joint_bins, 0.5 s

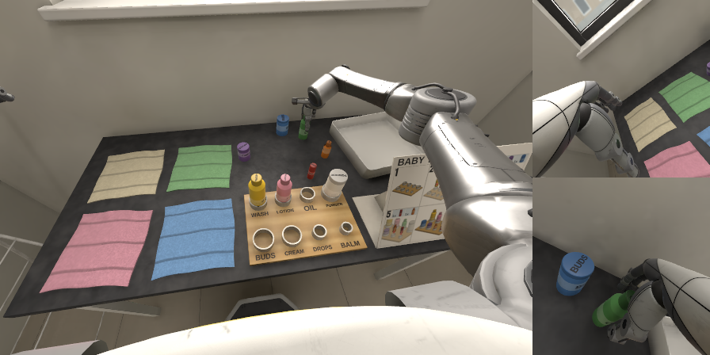R joints 71 45 -73 50 -116 49 -138, 834 -286 87, -1 0 -100, 98 -22 -1, 66, tips 12 10 134, 25 92 135, 6 92 135, -11 44 71. L joints 20 86 19 128 85 -94 41, 498 456 427, 0 0 -100, -100 0 0, 104, tips 9 10 133, 25 -112 135, 7 -113 135, -11 -113 131. Torso joints 739. Base. Head -8 52. Camera 131 -9 631, 61 -9 -79, -14 -99 0

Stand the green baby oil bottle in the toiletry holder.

127 128 128 127 128 127 128 161 128 128 128 128 128 128 128 128 128 128 128 128 128 128 128 128 128 128 128 255 128 128 128 128 128 128 128 128 128 128 128 128 128 128 128 128 128 128
